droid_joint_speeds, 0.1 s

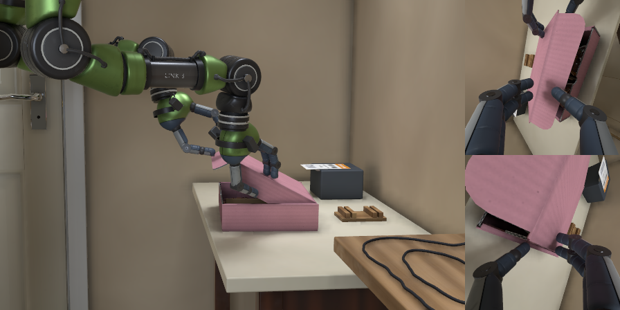R joints -6 -8 97 5 -90 -17, 478 -135 105, 57 31 -76, 73 25 64, 40, tips 0 -29 145, 12 29 147, -12 27 146. L joints -26 -17 110 10 -80 9, 434 22 167, 71 -37 -60, -64 4 -77, 28, tips 0 23 146, 12 -22 146, -12 -22 147. Torso joints 782. Base. Camera -87 -1463 366, 35 93 -14, 94 -35 1

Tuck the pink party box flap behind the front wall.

[0.00, 0.00, 0.00, 0.00, 0.00, 0.00, 0.70, 0.000, 0.000, 0.000, 0.000, 0.000, 0.000, 0.000, 0.000, 0.000, -0.15, 0.24, -0.15, -0.34, -0.38, -0.50, 0.78, 0.000, 0.000, 0.000, 0.000, 0.000, 0.000, 0.000, 0.000, 0.000, 0.000, 0.000, 0.000, 0.00]
